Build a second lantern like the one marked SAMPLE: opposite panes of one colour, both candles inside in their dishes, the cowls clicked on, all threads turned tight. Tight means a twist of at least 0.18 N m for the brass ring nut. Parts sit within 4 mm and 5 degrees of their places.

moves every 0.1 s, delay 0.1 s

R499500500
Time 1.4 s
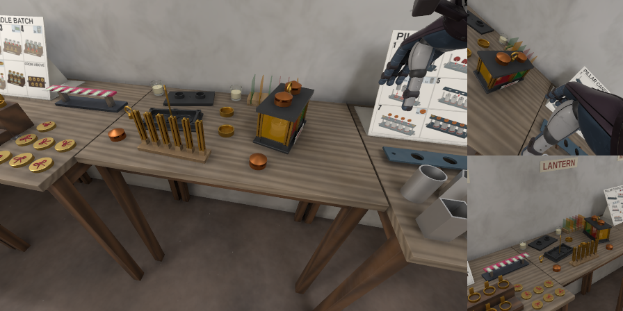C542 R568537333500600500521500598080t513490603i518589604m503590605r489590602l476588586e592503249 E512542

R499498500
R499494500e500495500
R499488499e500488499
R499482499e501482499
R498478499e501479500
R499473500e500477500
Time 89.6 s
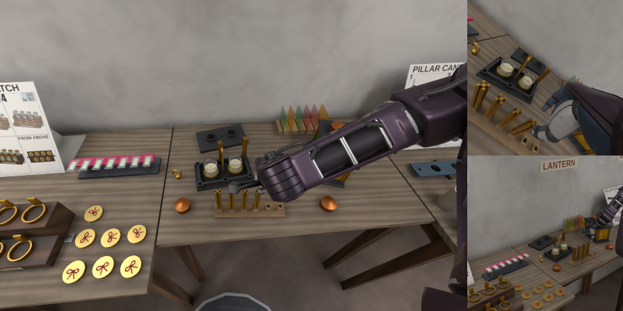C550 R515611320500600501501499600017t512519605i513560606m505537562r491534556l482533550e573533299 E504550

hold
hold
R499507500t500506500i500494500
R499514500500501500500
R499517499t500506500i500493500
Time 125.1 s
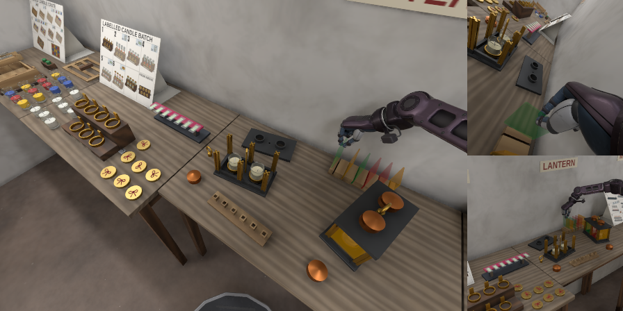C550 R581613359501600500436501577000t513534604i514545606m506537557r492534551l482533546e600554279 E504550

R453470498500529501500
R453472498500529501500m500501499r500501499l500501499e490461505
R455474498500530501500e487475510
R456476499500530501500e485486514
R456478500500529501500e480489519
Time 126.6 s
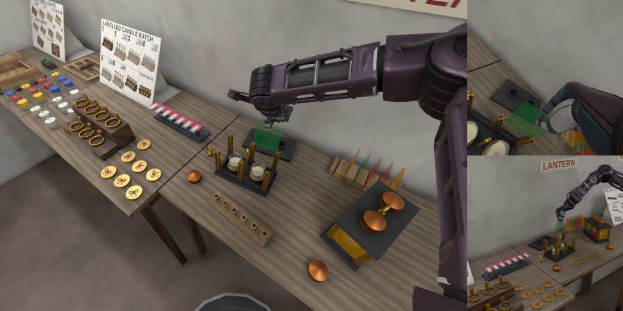C550 R524597358500600500553500585000t513534604i514545605m506538554r492535548l482535544e564526301 E504550

hold
hold
R498499497506502498500e492493500
R497498496510503496500e487487499
R497498496508503496500e488488499
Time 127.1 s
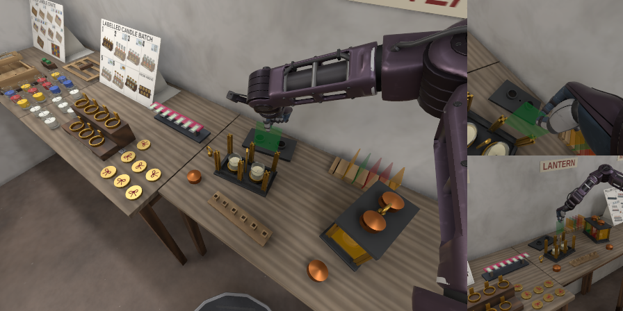C550 R524596358502600504554496584000t513534604i514545605m506538554r492535548l482535544e562526301 E504550

hold
hold
hold
hold
hold
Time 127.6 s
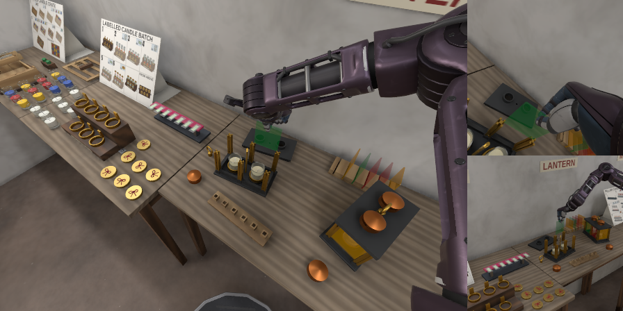C550 R524596358504600509556490582000t513534604i514545605m506538554r492535548l482535544e559523301 E504550

R498500497
hold
R499500498
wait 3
R499499499501500499500
R499501499
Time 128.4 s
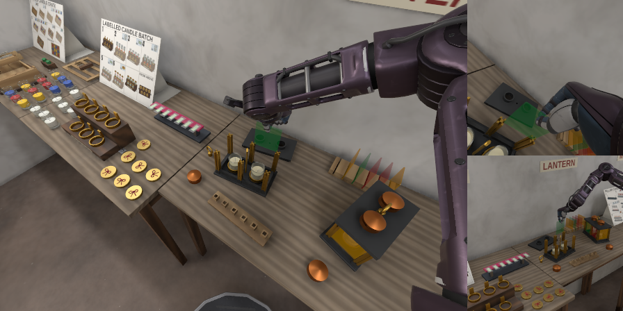C550 R524596358504600509556490582000t513534604i514545605m506538554r492535548l482535544e559523301 E504550

R499503499
R499505499
R499505500
R499506499
R499506499
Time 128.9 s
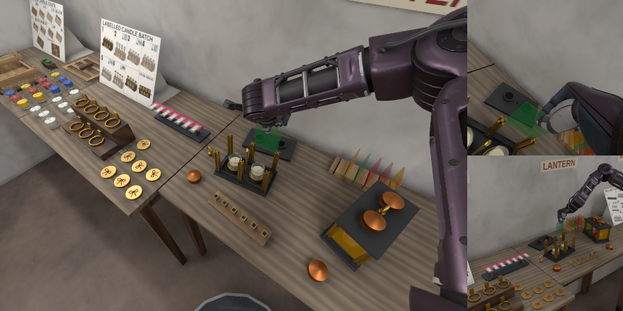C550 R524598358505599510556489582000t513534604i514545605m506538554r492535548l482535544e559524302 E504550

R499504499
hold
hold
R498512499
R498525499
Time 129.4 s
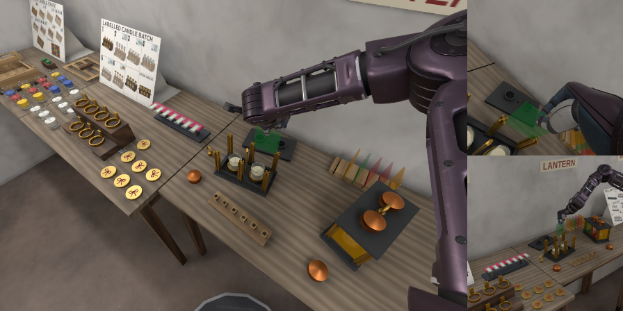C550 R524600358505599510556489582000t513534604i514545605m506538554r492535548l482535544e559525303 E504550

R499536499
R499537499e493522508
R499534499
R498528499
R499517499
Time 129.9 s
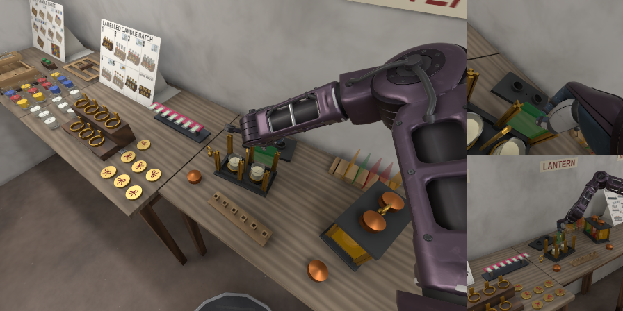C550 R524617358505599509556489582000t513534604i514545605m506538554r492535548l482535544e556535306 E504550

hold
hold
hold
R499499499t500504499i501496499
R499498499t500501500i500499500
R499497499t500498500i500502500
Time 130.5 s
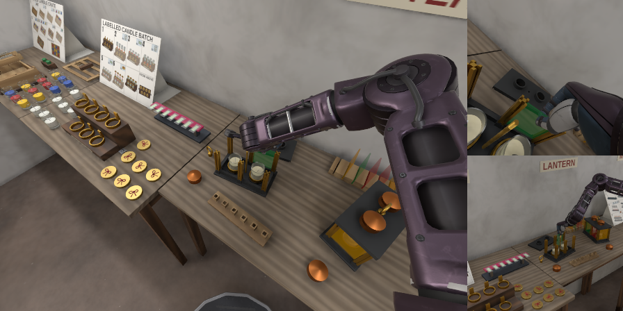C550 R524620358505599510556489582000t512533604i514545606m506538554r492535548l482535544e556538307 E504550

R499496499t500496500i499504500
R499489499t500492500i499508499m500499502r500500502l500500501
R502480499500498499500m500499504r500500503l500498502
R515473498499491499500m500500504r500499503l500499502
R530471497499482499500m500500504r500500503l501498503e547483480
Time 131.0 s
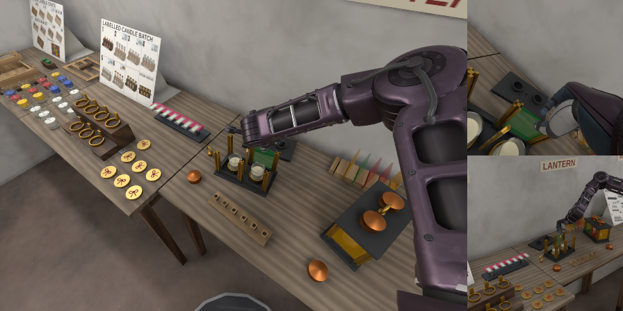C550 R525615358506599510554489583006t512526605i513552605m506537557r492535551l482534545e557536306 E504550

R542469497498475500500m500501503e568493469
R547469497498472500500m500500502r500500502l501499502e576505460
R550470497498471500500m500500502e571509454
R550474496498470499500r500500502l500500501e558505453
R550480496497470499500l500500501e545505456
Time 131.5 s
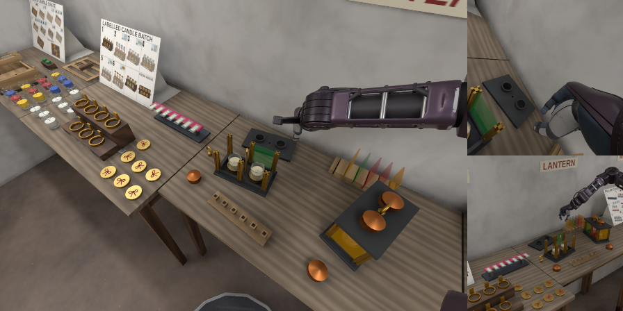C550 R546600356502600508514492599008t512524605i513554605m506537561r492535554l483532548e586533290 E504550

R550488497497471499500m499500501r500500501l500500501e536508460
R550501498498471499500r500499501e527515469
R548512498499472499500l500500501e519520479
R546522498498473499500m500500501e514529486
R546528498498473499500
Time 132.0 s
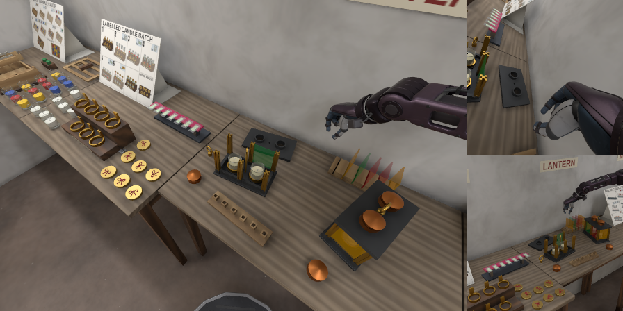C550 R570599355500600504466496594008t512524605i513554605m505537562r492534555l482532550e603538273 E504550

R545533497498472499500
R544535497499473499500
R537532497499476500500
R529527498499480500500
R517516499500487499500
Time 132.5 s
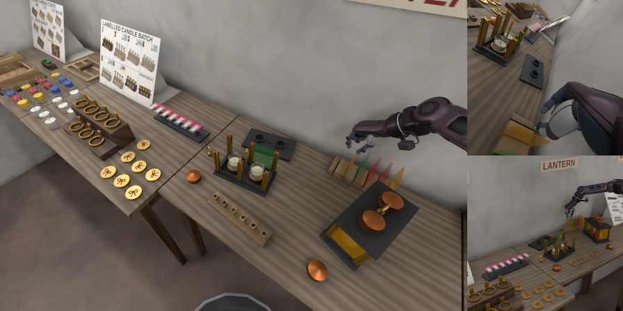C550 R592616354499600500430499571008t512524605i513554605m505537562r492534555l482532550e603554274 E504550

R507507499
hold
hold
hold
hold
hold
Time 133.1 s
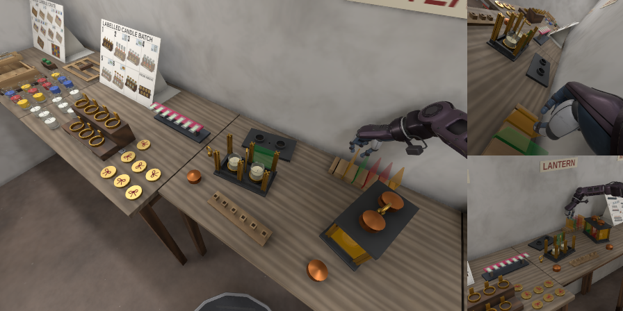C550 R595619354500600500424500565008t512524605i513554605m505537562r492534555l482532550e601559278 E504550

R499498499
hold
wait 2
R499506500t500506500i500496501
R499512500
R499514500i500495500
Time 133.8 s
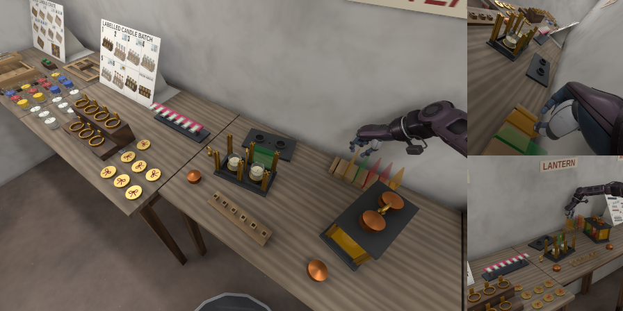C550 R595619354500600500424500565007t512525605i513554605m505537562r492534555l482532550e600559278 E504550

R499511499t500505500i501493500
R499506499t500505500i501493500
Rt500505500i501493499
R499500499
Rt501506498i501493498m500500499r500500499l500501499
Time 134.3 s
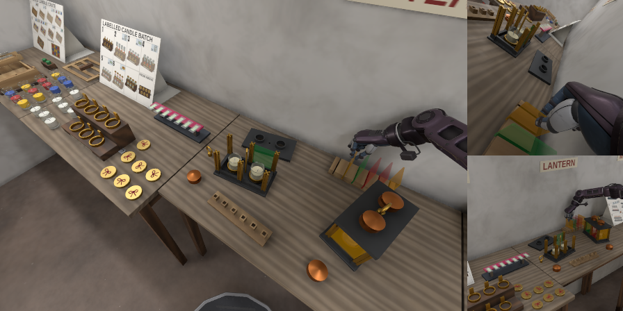C550 R595624354500600500424500565000t512533605i514546606m505537563r492534555l482532550e599562279 E504550

Rt501508497i502490497m500500497r500500497l500500498
Rl501500498
Rt501510497i502490497m500500497l501500498
R499497499t501510497i501491497m500500497r500500498l501500498
R499487499r500500498l500500498
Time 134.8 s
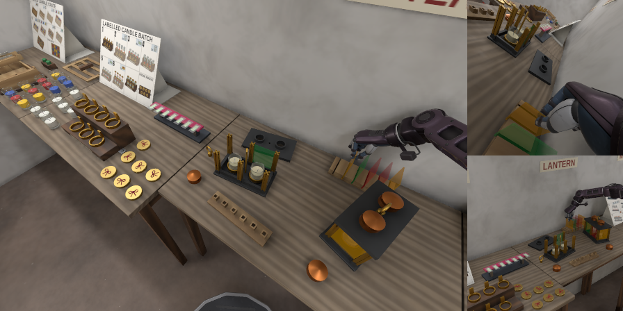C550 R595624354500600500424500565000t513533605i515544606m505537559r492534553l483533548e599562279 E504550

R496476498
R481472496500499501500m500500497r499500498l500500498e508480493
R464475494500498501500e509481489
R452477492500498501500e508482491
R447477491500498501500r500501499l500501499
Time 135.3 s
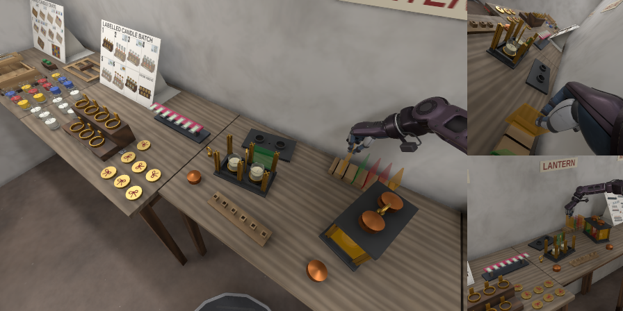C550 R586614353500600501423499564000t512533605i514544606m505537555r491534550l482533545e602555276 E504550

R445477491501497502500
R445479490501497502500
R445480491501497502500
R445480491501496502500m500501499r500501499l500501499e495485506
R444481491501496502500
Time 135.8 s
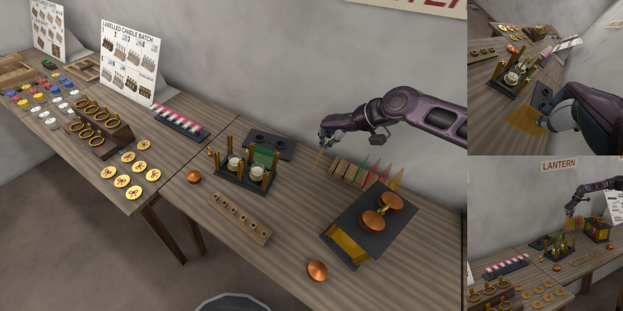C550 R560604349498600502421497561000t512533605i514544606m505537555r492535549l482534544e603549274 E504550

R443482490501497502500
R443482490500497502500
R446484491500497502500e485485516
R456492493500497502500
R468500494501498501500
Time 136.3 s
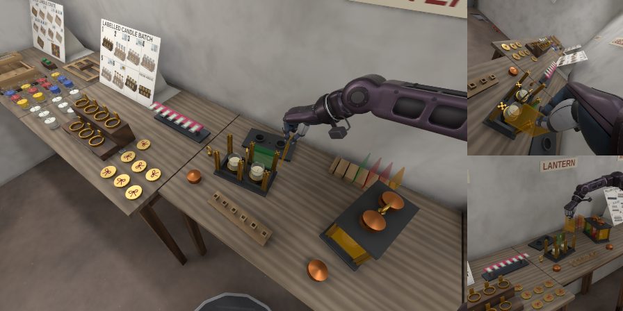C550 R533595345495600503418494556000t512533605i514544606m505538554r492535548l482535543e598541281 E504550

R483503496
hold
hold
hold
Rt502510496i501492497
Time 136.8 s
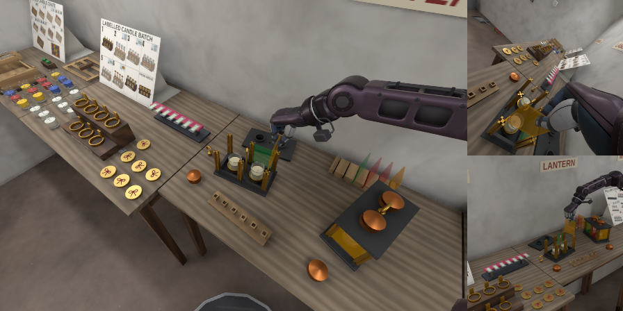C550 R527596344494600503417493555000t512533605i514544606m505538554r492535548l482535543e595539284 E504550

R499499500500501499500
R499499500499503498500
R498499500499504497500
R498499500i501495498
R499500500
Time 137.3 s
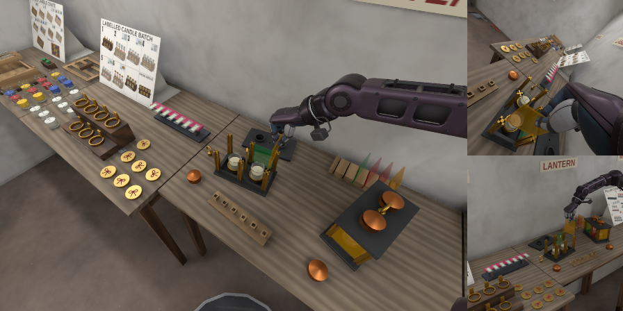C550 R527596344497600502419496558000t513532605i514542605m505538554r492535548l482535543e594538285 E504550

R500503499
R499505499
R499506499
R499506500
R499506499
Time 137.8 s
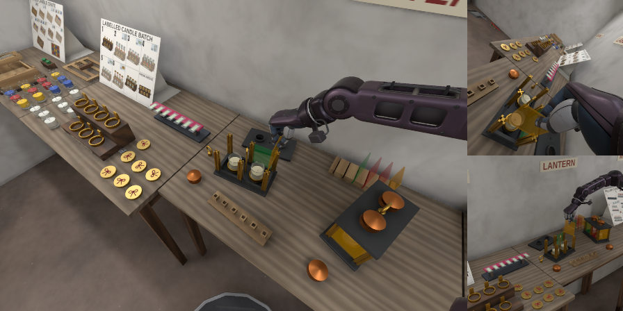C550 R527598344497600502419496558000t513532605i514542605m505538554r492535548l482535543e594538285 E504550

R499505499
hold
hold
hold
R498512499
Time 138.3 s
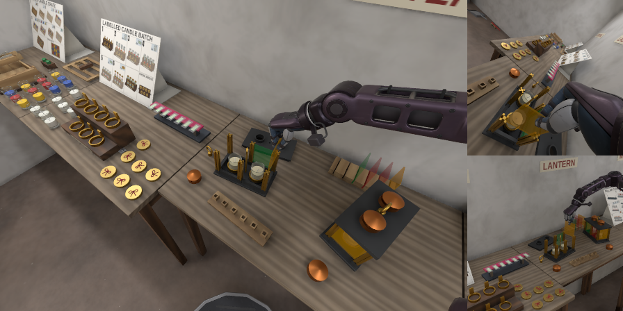C550 R528600344497600502419496558000t513532605i514542605m505538554r492535548l482535543e594539285 E504550

R498525500500500499500e497508505
R499535500e495511507
R499537500500501499500
R498535499
R498528499500500499500
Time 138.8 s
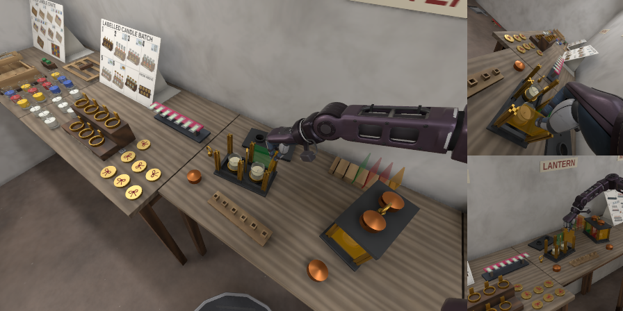C550 R527614344498600502419497559000t513532605i514542605m505538554r492535548l482535543e592544288 E504550

R499517499
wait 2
R499499499
hold
Rt501506498i500497499
R499499499t500499500i500501500
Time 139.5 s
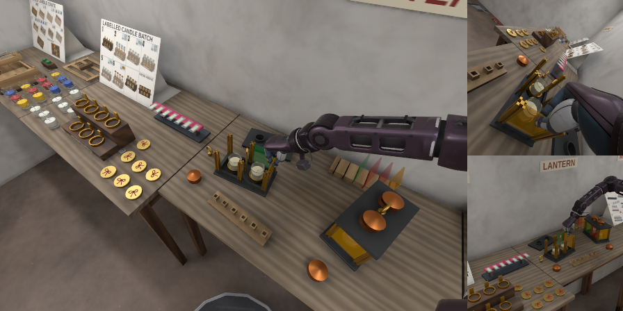C550 R527620344499600502419498559000t513532605i514542605m505538554r492535548l482535543e591548290 E504550

R499498499t500498500i500502501
R499497499t500496500i499504501
R499492499t500491500i498513501m500499502r500500502l500500501
R499484499t500491499i498515500m500499504r500500503l500499503
R507478500t500497499i499510499m500499506r500499503
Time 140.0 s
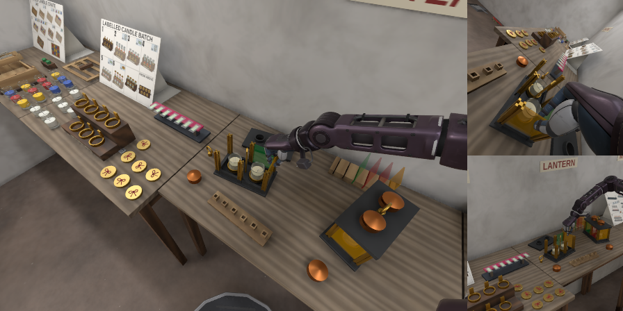C550 R527618344499600502419498559005t512525605i513548607m505537555r492535549l482534544e591547289 E504550

R521475501500501500500t500502499i500503498m500500506l501498503
R536476502t500503500m500500504r500500502l501498503
R546481502499502500500r500500502l501499502e521498476
R551488502m500500501e520502476
R552494503499502499500m500500501r500500502l500500501e517505478
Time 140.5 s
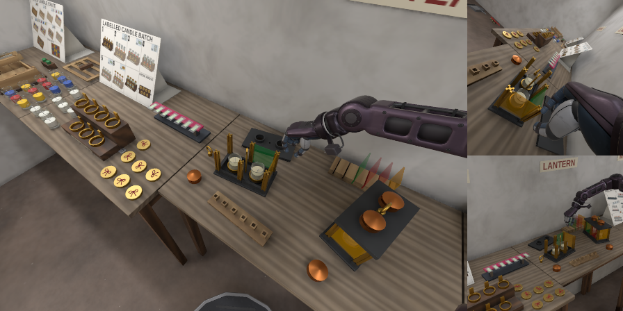C550 R542607345499600501420498560008t512524604i513554605m505537561r492535553l482532548e598545282 E504550

R553498503500502499500e515509480
R554499503500502499500l500500501e512507483
R554499503r500499501
R554499503499502499500l500501501
R554502503499502499500
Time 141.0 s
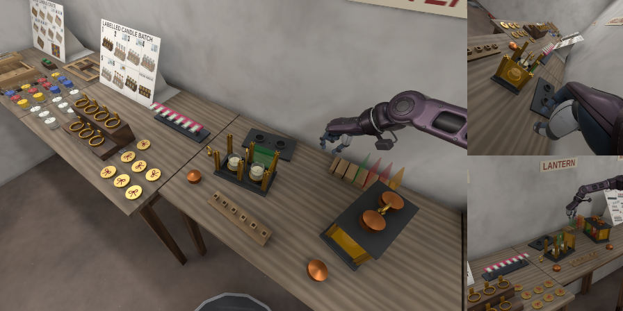C550 R569607347499600501422499562008t512525604i513554605m505537562r492534555l482532549e605548272 E504550

R553505503500503499500
R550512503500502499500
R548520503
R540524503500501499500
R529524502e492512511
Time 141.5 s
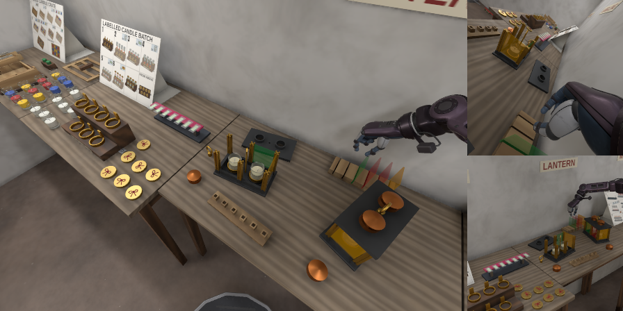C550 R595612349500600500424500565008t512525604i513554605m505537562r492534555l482533550e605553271 E504550

R518518501500501499500
R507509500
hold
hold
hold
R499505499t500505500i500495500
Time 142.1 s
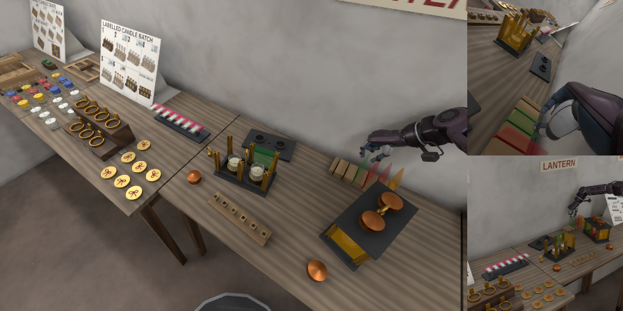C550 R601619349500600500424500565008t512525604i513554605m505537562r492534555l482533550e603558275 E504550

R499511499
R498513499i500495500
R498510499t500504500i500495500
R499506499t500504500i501495500
Rt500504500i501495500
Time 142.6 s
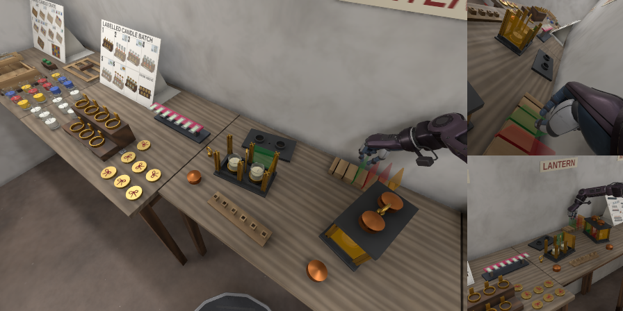C550 R601624349500600500424500565000t512530604i513549606m505537562r492534555l482533550e602561275 E504550

Rt500504500i501495499
R499500499t500501500i500498500
Rt501505498i501495498m500500499l500500499
Rt501508497i501492497m500500497r500500497l500500498
Rl501500498
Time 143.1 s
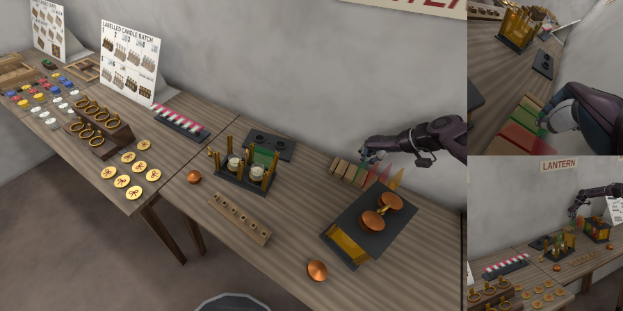C550 R602625349500600500424500565000t513532605i514545606m505537562r492534555l482533550e602561276 E504550

R498497499t501508497i501492497m500500497l501500498
R498486499m500500497r500500498l501500498
R496475499500502500500r500500498l500500498
R483471498500508500500
R466474495500516500500t501508498m500500497r500500498l500500498
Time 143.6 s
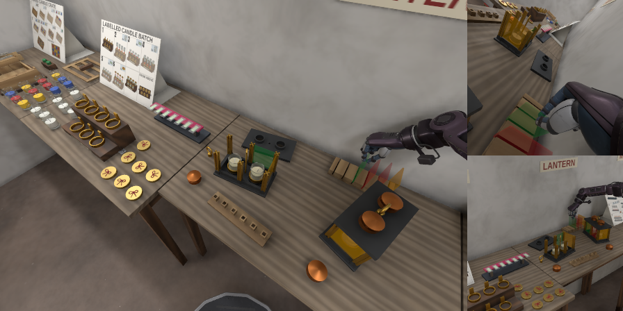C550 R601620349500600500425500566000t513533604i514544605m505537557r492534551l483533547e603559274 E504550

R452474493501522500500
R447474493502524501500
R445473493501525501500e503470491
R444474493501525502500m500501499r500501499l500501499
R445474493501526501500e495480506
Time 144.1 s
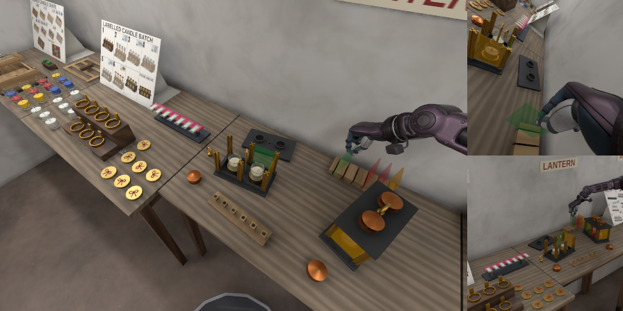C550 R580608347501600501452500587000t513533604i514544605m505537555r492533550l482533545e608547265 E504550

R445476493501527501500e492489513
R446477494501529501500e485489524
R446479495502529501500r499501499l500501500e478485532
R445482495502527501500e470483539
R443486494501525501500e460477543
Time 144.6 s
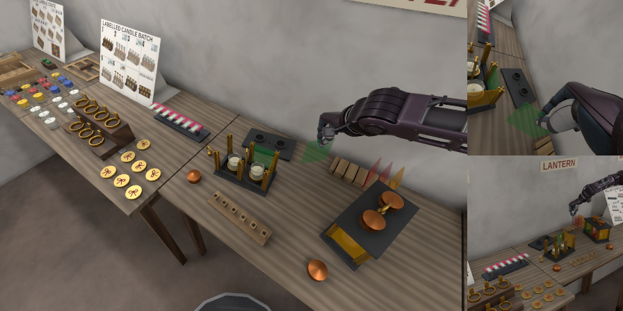C550 R554596344501600503495497600000t513533604i514544605m505538554r492535548l482534544e603538273 E504550

R441491493500524501500e448470545
R441495492501525500500e434464544
R444499492501527500500e426463538
R451504493501526500500e423468529
R460510495500520500500e431477519
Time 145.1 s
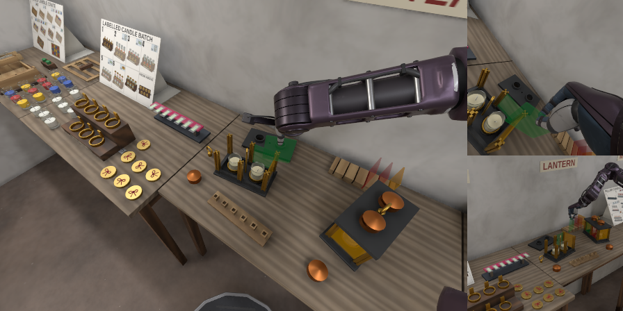C550 R526592341502600505538495592000t513533604i514544605m505538554r491535548l482535544e576523294 E504550

R469513496500514500500e444486512
R482510497e467494506
R492504498
hold
hold
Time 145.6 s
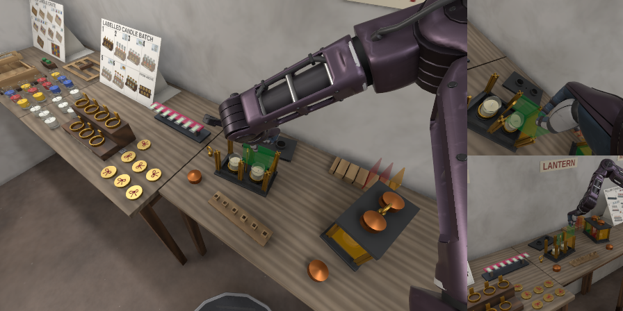C550 R514596339503600504556494582000t513533604i514544605m505538554r491535548l482535544e554517300 E504550

R499499499501500500500
hold
hold
R499500500501499499500
R499502500
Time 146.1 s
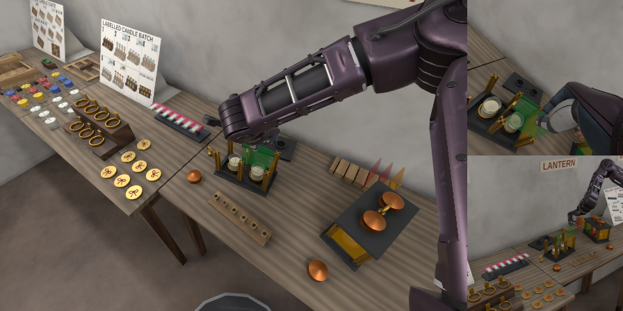C550 R514596340503600505556494582000t513533604i514544605m505538554r491535548l482535544e553517300 E504550

R499504499
R499506499
R499506499
R499506499
R499505499
